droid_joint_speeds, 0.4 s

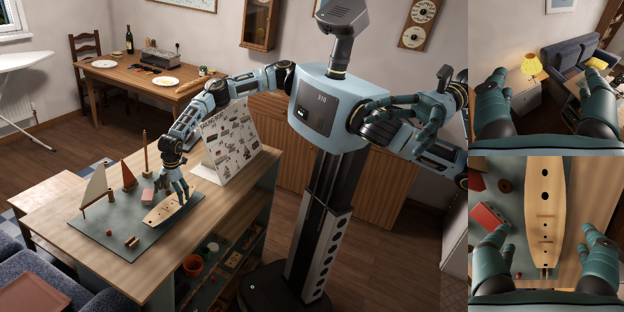R joints 73 25 -98 58 -95 69 94, 568 -191 104, 0 0 -100, -51 86 0, 107, tips 19 -62 131, 19 61 131, -19 62 131, -19 -62 132. L joints 116 127 -51 134 -65 73 -79, 307 409 645, 94 -10 -33, -9 -100 3, 112, tips 19 66 131, 19 -66 131, -19 -66 131, -19 66 131. Torso joints 927. Base. Camera 900 751 924, -45 -71 -54, -87 49 8

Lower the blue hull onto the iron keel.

[-0.15, -0.15, -0.01, -0.30, 0.00, -0.13, -0.13, 0.14, 0.000, 0.013, 0.003, 0.000, -0.015, 0.002, 0.000, -0.015, 0.002, 0.000, 0.014, 0.001, 0.00, 0.00, 0.00, 0.00, 0.00, 0.00, 0.00, 0.00, 0.000, 0.000, 0.000, 0.000, 0.000, 0.000, 0.000, 0.000, 0.000, 0.000, 0.000, 0.000, 0.000, 0.000, 0.000, 0.000]
